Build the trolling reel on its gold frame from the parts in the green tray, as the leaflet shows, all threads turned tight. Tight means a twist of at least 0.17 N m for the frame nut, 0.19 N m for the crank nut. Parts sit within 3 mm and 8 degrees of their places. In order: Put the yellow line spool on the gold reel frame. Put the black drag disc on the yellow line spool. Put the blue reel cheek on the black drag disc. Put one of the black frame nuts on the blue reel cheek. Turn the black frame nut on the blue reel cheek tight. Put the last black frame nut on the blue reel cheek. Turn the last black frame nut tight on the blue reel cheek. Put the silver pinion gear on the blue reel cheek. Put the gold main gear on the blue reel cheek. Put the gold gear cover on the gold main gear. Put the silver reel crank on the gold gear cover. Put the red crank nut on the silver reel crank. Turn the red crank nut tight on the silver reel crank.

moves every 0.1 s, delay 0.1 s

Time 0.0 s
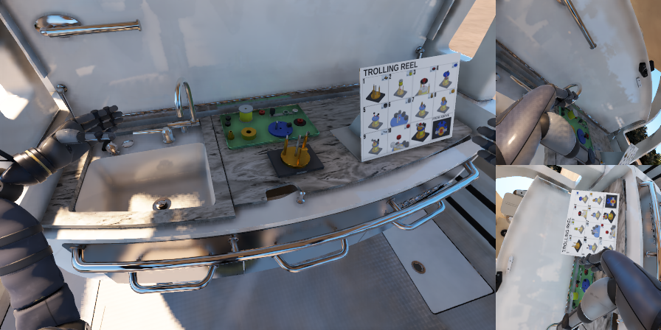C546 R599552313432489573563542565096t515488623i521606624m504606625r487607622l472604602e605623237 L429573349593493535534492406096t515512623i521394624m504394625r487393622l472396602e420630256

hold
R500499500
R498497500501499502500
R494494500502497504500e501499499
R490490500503495507500e504498498
R486487500504492510500e504498499
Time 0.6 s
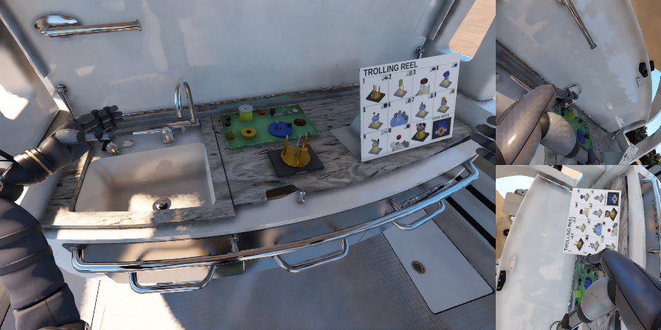C546 R597550313431485570559543568096t515488623i521606624m504606625r487607622l472604602e606623237 L429574349593493535534492406096t515512623i521394624m504394625r487393622l472396602e420631256

R483483499505490513500e505497499
R480479497505488516500e506496499
R478476495504486520500e507495499
R478473493504483523500e507494498
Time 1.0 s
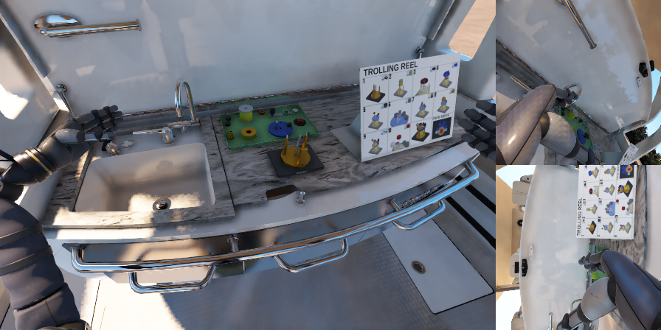C546 R590542312426467559541548578096t515488623i521606624m504606625r487607622l472604602e607621237 L429573349593493535534492406096t515512623i521394624m504394625r487393622l472396602e420630256

R479471490502480526500e508494498
R481469488500478530500e509493498
R484468487497476533500e510493498
R488468487494473536500e510492498
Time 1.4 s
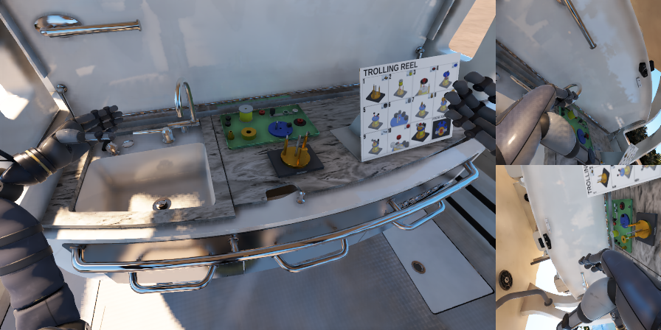C546 R580526306435432534488553584096t515488623i521606624m504606625r487607622l472604602e613618236 L429573349593493535534492406096t515512623i521394624m504394625r487393622l472396602e420630256

R493468488490471538500e510491498
R500470491487469540500e510491498
R507473496483467543500e510491497
R513477502479466544500e511490497
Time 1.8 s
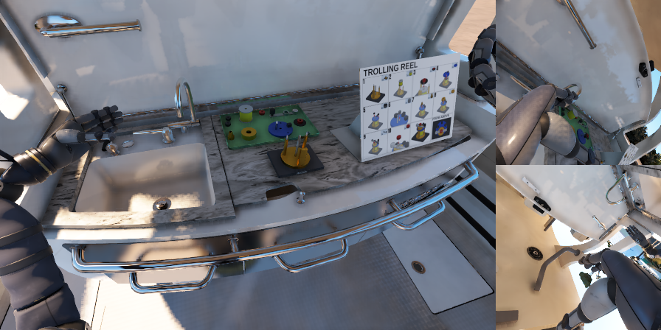C546 R580511302472408526426538555096t515488623i521606624m504606625r487607622l472604602e618613234 L429574349593493535534492406096t515512623i521394624m504394625r487393622l472396602e420630256

R516482509477465545500e511490498
R518488517474465546500
R515493524472464545500
R506497529471462543500
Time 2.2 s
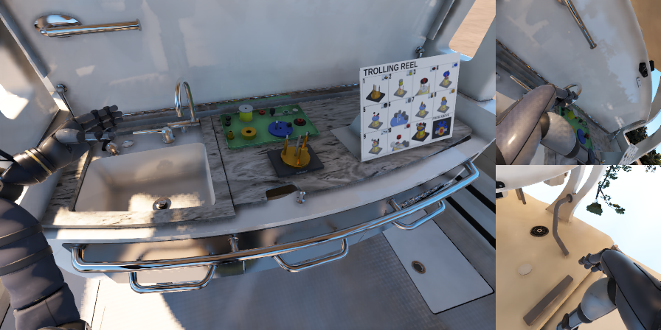C546 R588504308514419558401483500096t515488623i521606624m504606625r487607622l472604602e623607234 L429573349593493535534492406096t515512623i521394624m504394625r487393622l472396602e420630256

R498503534470462542500
R493511537467465541500
R489519538465468539500
R486527537464471538500
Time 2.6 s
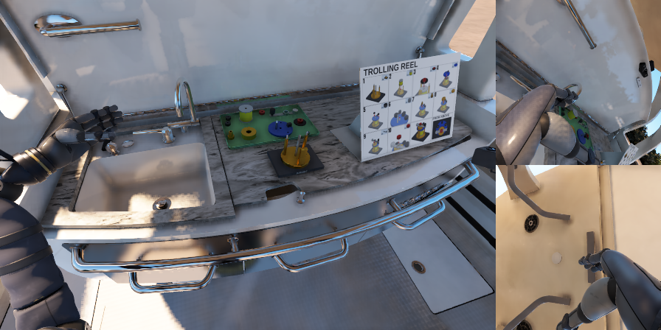C546 R587509325508467594442422478096t515488623i521606624m504606625r487607622l472604602e628599239 L429573349593493535534492406096t515512623i521394624m504394625r487393622l472396602e420630256

R485534534462475537500
R484539530461480535500
R484544524461484532500
R484547518462488530500e508482502
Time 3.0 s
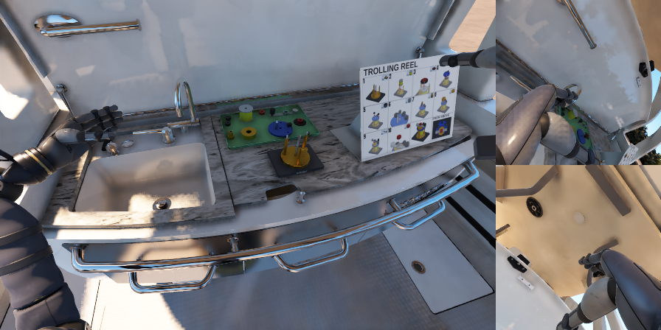C546 R580524339480515597491401513096t515488623i521606624m504606625r487607622l472604602e631593242 L429573349593493535534492406096t515512623i521394624m504394625r487393622l472396602e420630256

R486548511462492527500e508481501
R489547505464495524500e507483500
R490545500466498522500e507484500
R492541496468500519500e506485500
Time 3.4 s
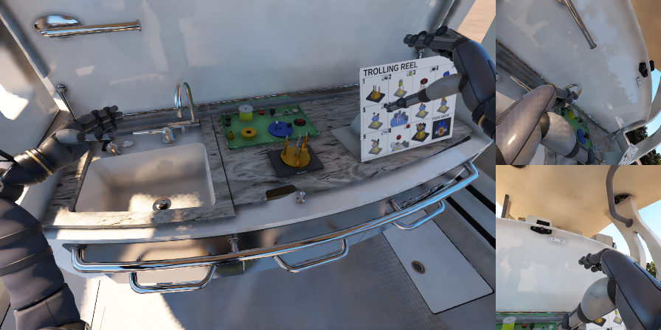C546 R572550344451553569527434570096t515488623i521606624m504606625r487607622l472604602e635584242 L429574349593493535534492406096t515512623i521394624m504394625r487393622l472396602e420631256

R494537493471502515500e505487500
R496533491474503512500e504488500
R497528490478503510500e503491499
R499523491482503508500e503493498
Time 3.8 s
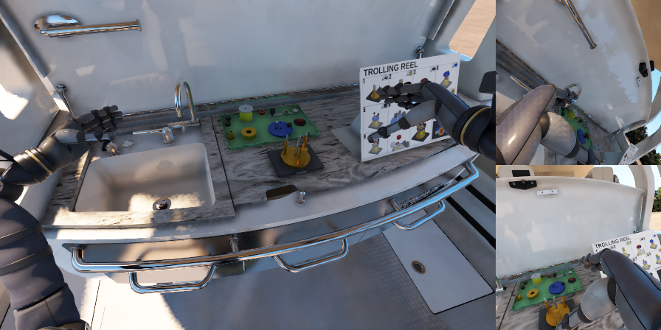C546 R569566340438564546541477588096t515488623i521606624m504606625r487607622l472604602e637579242 L429573349593493535534492406096t515512623i521394624m504394625r487393622l472396602e420630256

R499518492485503506500e502494500
R499512494489502504500e501496501
R500507496493501502500e501497500
R500504498497501501500
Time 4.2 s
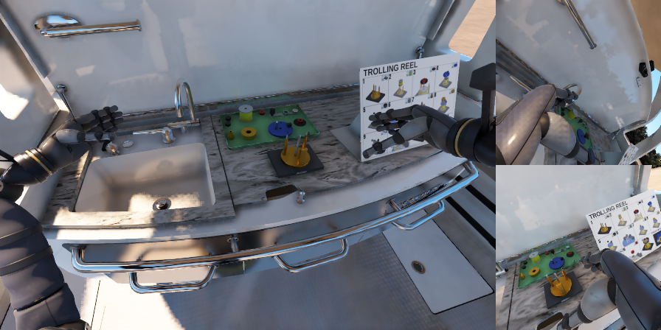C546 R569574336434567535545499589096t515488623i521606624m504606625r487607622l472604602e637578242 L429574349593493535534492406096t515512623i521394624m504394625r487393622l472396602e420630256

hold
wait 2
Rm500498500
Ri498500500m500481499r500489501l500498501
Ri496500500m500456485r500458494l502476507
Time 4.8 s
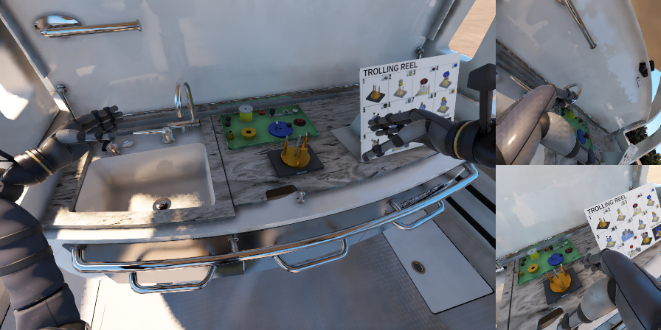C546 R569574336434567534546500589096t515488623i521606624m504606625r487607622l472604602e637578242 L429574349593493535534492406096t515512623i521394624m504394625r487393622l472396602e420631256

Ri495500500m502445462r502437467l506446496
Rm502459456r503450448l507439468
Ri498500500m502483469r502477457l505462455
Rl501490466
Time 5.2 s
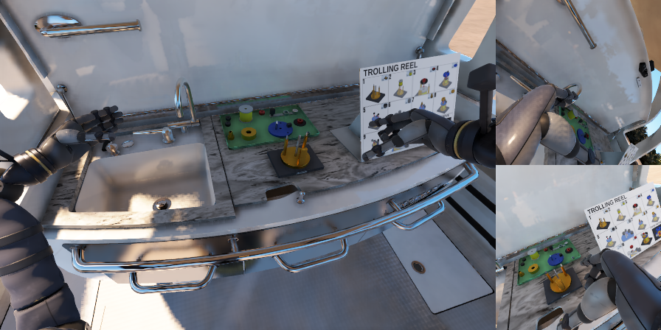C546 R569574336434567534546500589072t515488623i516604624m506545585r490540580l478541586e637578242 L429574349593493535534492406096t515512623i521394624m504394625r487393622l472396602e420631256

Rm500499494l500501484
Rm500500496r500500498
Rr500501496l501500497 L503500500500501500500
L509500501500502500500
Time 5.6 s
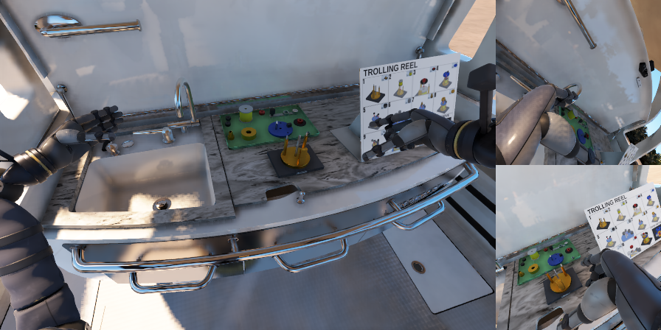C546 R569574336434567534546500589072t515488623i515606624m506543576r490539570l478539561e637578242 L429574349593493535534492406096t515512623i521394624m504394625r487393622l472396602e420631256

Rr500500498 L517500503500504500500
Rr500500499 L525499505500507500500
L533500505500509500500
L540500504500510500500
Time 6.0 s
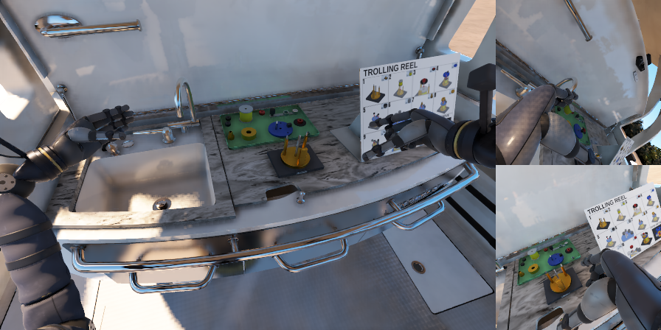C546 R569574336434567534546500589072t515488623i515606624m506544575r490540567l479539560e637578242 L436573350596493529528492404096t515512623i521394624m504394625r487393622l472396602e422630258

L543500502500511500500
L543500500500511500500
L539500499500510500500e513501510
L534499498500509500500
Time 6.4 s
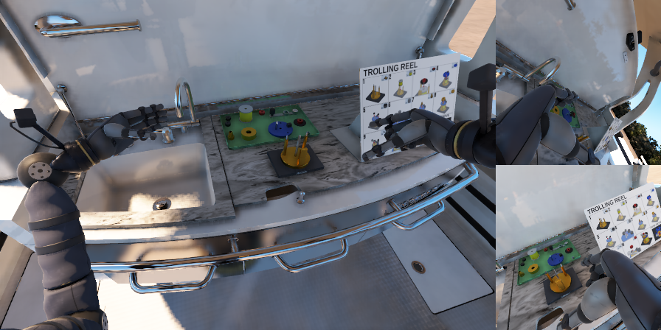C546 R569574336434567534546500589072t515488623i515606624m506544575r490540567l479539560e637578242 L455574350599493513512492401096t515512623i521394624m504394625r487393622l472396602e426631262

L526500498500507500500
L517500498500505500500
L510500498
hold
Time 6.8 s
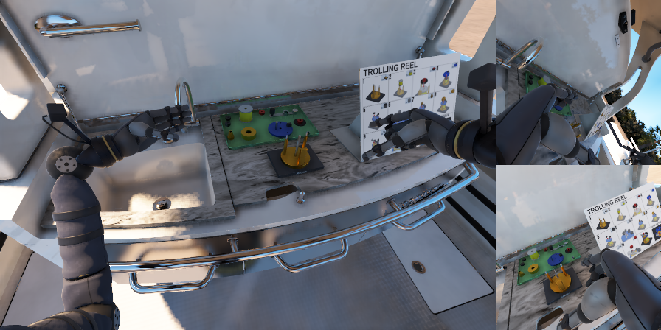C546 R569574336434567534546500589072t515488623i515606624m506544575r490540567l479539560e637578242 L467573349600493501501492400096t515512623i521394624m504394625r487393622l472396602e429631265

hold
hold
B502500504
B509500516
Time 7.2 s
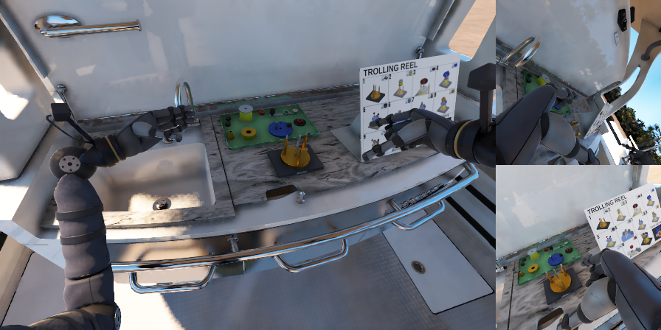C546 R569574336434567534546500589072t515488623i515606624m506544575r490540567l479539560e637578243 L468573348600493501500492400096t515512623i521394624m504394625r487393622l472396602e430631265

B518501532
L498502504 B525501547
R498502505 B531502556
R498500503 L498501502 B536502564
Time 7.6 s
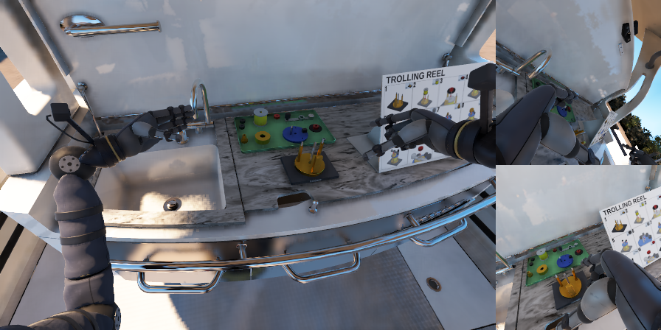C546 R568574336434567534546500589072t515488623i515606624m506544575r490540567l479539560e636578248 L468573349600493501501492400096t515512623i521394624m504394625r487393622l472396602e428631265

R498499501 B538502567
B537502567
L499500499 B535502564
B531502556
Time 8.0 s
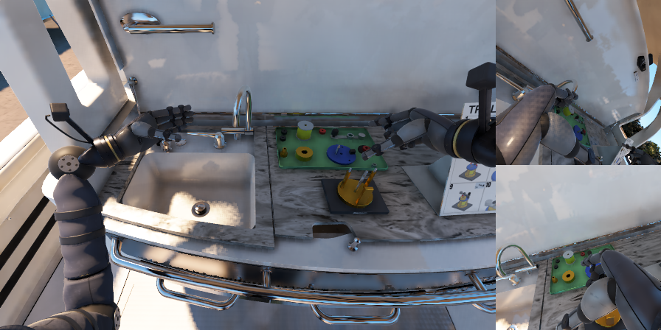C546 R568574336434567534546500589072t515488623i515606624m506544575r490540567l479539560e637578242 L468574348600493501501492400096t515512623i521394624m504394625r487393622l472396602e429631265

B524501544
R500499497 L501499498 B516501529
L502498497 B508501514
R503499496 L502498497
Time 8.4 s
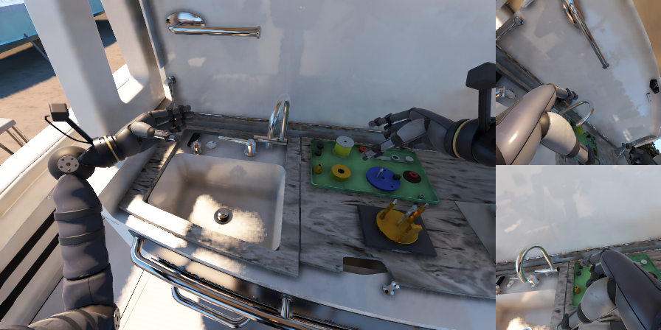C546 R568574336434567534546500589072t515488623i515606624m506544575r490540567l479539560e637578242 L468574348600493501500492400096t515512623i521394624m504394625r487393622l472396602e430631264

L502498498
hold
hold
R499500501 L499501501
